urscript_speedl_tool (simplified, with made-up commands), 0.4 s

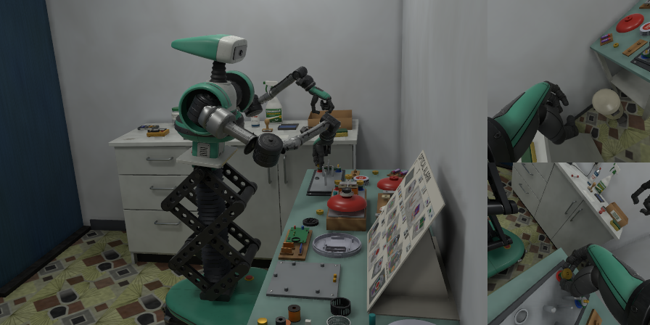R 278 603 2005, 0 100 -1, -15 1 99, 22, tips 16 30 124, 23 68 125, 6 67 126, -10 40 63, -21 40 57. L 339 456 2306, 0 100 0, -95 0 32, 12, tips 18 -28 106, 18 -66 108, 6 -43 74, -10 -40 66, -22 -39 59. Base. Camera 648, -2 28 96, 100 7 0

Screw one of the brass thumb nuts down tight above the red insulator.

right: speedl(in_tool([-0.001, 0.000, -0.001, -0.02, 0.00, -0.72]), a=5)
right: rq_move(212)
right: set_thumb([0.000, 0.002, -0.002])
right: set_index([0.000, -0.010, -0.002])
right: set_middle([0.000, -0.003, -0.002])
right: set_ring([0.000, 0.000, 0.000])
right: set_little([0.000, 0.000, 0.000])
left: speedl(in_tool([0.000, 0.000, 0.000, 0.00, 0.00, 0.00]), a=5)
left: rq_move(223)
left: set_thumb([0.000, 0.000, 0.000])
left: set_index([0.000, 0.000, 0.000])
left: set_middle([0.000, 0.000, 0.000])
left: set_ring([0.000, 0.000, 0.000])
left: set_little([0.000, 0.000, 0.000])
set_base([0.000, 0.000, 0.000])
